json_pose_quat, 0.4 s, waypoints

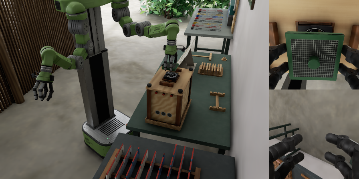R 325 -667 352, 27 -50 -82, -39 72 -57, 37, tips 18 -26 147, 18 27 146, -18 26 147, -18 -26 146. L 667 67 384, 1 -1 -100, 36 -93 1, 85, tips 18 50 147, 18 -50 146, -18 -51 147, -18 50 146. Base. Camera 1485 -1069 1085, -60 59 -54, 72 70 -4
{"right": {"position": [0.325, -0.667, 0.352], "rotation": [0.073, -0.232, 0.925, -0.291], "gripper": 0.037, "thumb": [0.018, -0.026, 0.147], "index": [0.018, 0.027, 0.146], "middle": [-0.018, 0.026, 0.147], "ring": [-0.018, -0.026, 0.146]}, "left": {"position": [0.667, 0.067, 0.384], "rotation": [0.004, 0.983, 0.185, 0.003], "gripper": 0.085, "thumb": [0.018, 0.050, 0.147], "index": [0.018, -0.050, 0.146], "middle": [-0.018, -0.051, 0.147], "ring": [-0.018, 0.050, 0.146]}, "base": [0.000, 0.000, 0.000]}

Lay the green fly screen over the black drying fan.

{"right": {"position": [0.331, -0.665, 0.351], "rotation": [0.069, -0.233, 0.925, -0.291], "thumb": [0.019, -0.027, 0.146], "index": [0.018, 0.027, 0.147]}, "left": {"position": [0.674, 0.068, 0.379], "rotation": [0.005, 0.983, 0.185, -0.001], "gripper": 0.070, "thumb": [0.018, 0.041, 0.147], "index": [0.018, -0.035, 0.147], "middle": [-0.018, -0.035, 0.147], "ring": [-0.018, 0.031, 0.146]}, "base": [0.002, 0.001, 0.000]}
